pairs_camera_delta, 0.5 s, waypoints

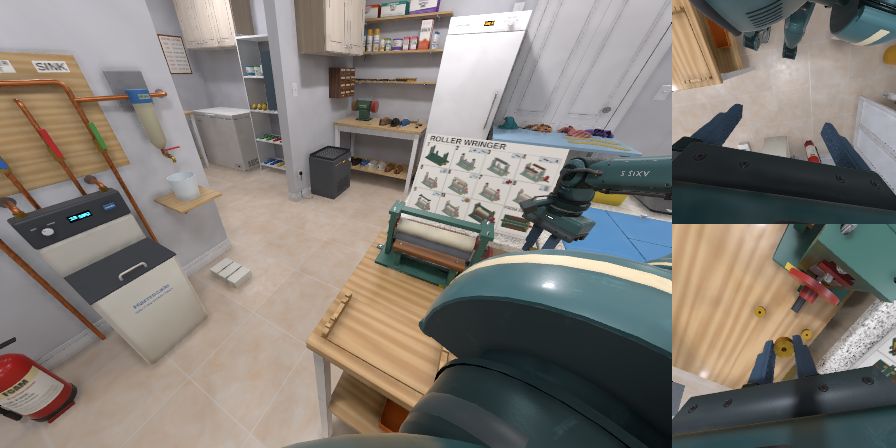R 509 68 574, 0 82 57, -26 -55 79, 25. L -241 69 65, 0 82 57, -78 35 -51, 110. Base. Head -39 34. Camera 542, 0 -82 -57

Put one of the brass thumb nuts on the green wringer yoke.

R: position x=-70 y=-90 z=+25 rotation rx=-0.1 ry=+3.2 rz=+2.2 grip=-10 | L: position x=+0 y=+0 z=+1 rotation rx=+0.0 ry=+0.0 rz=-0.1 | base forward=+1 left=+0 turn_left=+0.0
